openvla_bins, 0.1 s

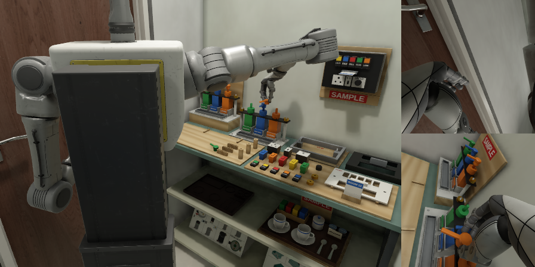R 341 -175 1380, 3 95 32, -36 -29 89, 21, tips 16 33 134, 25 70 135, 7 69 135, -11 47 60. L -529 -182 875, -32 -71 -63, 93 -35 -8, 104, tips 9 10 133, 25 -112 135, 6 -113 135, -11 -113 131. Base. Camera 612, 0 -92 -39

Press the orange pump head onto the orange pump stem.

138 125 130 127 116 122 15 128 127 128 128 128 128 128 128 128 128 128 128 128 128 128 128 128 128 255 128 128 128 128 128 128 128 128 128 128 128 128 128 128 128
